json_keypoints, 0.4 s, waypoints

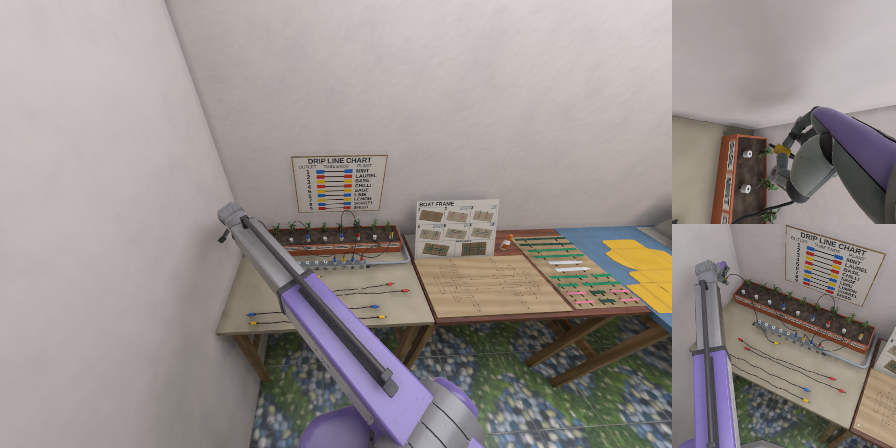R 824 374 263, 33 -32 -89, 75 65 4, 0, tips 19 36 104, 19 59 104, 7 32 70, -8 29 64, -17 31 57. Base. Camera 39 153 893, 74 -17 -64, -23 -97 0
{"arm": {"points": [784.4, 412.6, 370.0, 816.0, 367.5, 262.9, 831.1, 380.6, 263.7], "thumb": [19.2, 36.1, 103.7], "index": [19.5, 58.7, 104.0], "middle": [7.2, 32.4, 70.0], "ring": [-7.6, 28.8, 64.1], "little": [-16.9, 31.1, 56.6]}, "base": [0.0, 0.0, 0.000]}

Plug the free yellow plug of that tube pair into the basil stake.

{"arm": {"points": [829.8, 423.8, 276.5, 893.9, 349.8, 206.3, 907.7, 364.9, 205.9], "thumb": [19.6, 45.1, 97.6], "index": [20.8, 49.1, 98.3], "middle": [7.2, 32.4, 69.5], "ring": [-8.1, 29.1, 62.6], "little": [-16.8, 31.2, 57.9]}, "base": [0.0, -0.2, 0.000]}
